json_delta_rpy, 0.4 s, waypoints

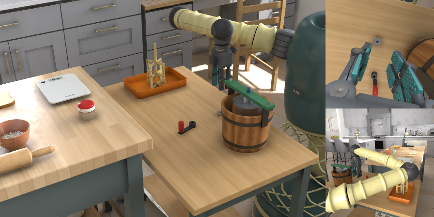R 511 -130 159, 0 4 -100, 9 100 4, 42. Camera 1530 1201 1010, -42 -76 -50, -87 50 -2

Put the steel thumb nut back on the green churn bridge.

{"arm": {"position": {"x": -3.6, "y": -4.2, "z": -117.1}, "rotation": {"roll": -2.5, "pitch": 0.0, "yaw": 11.8}}}
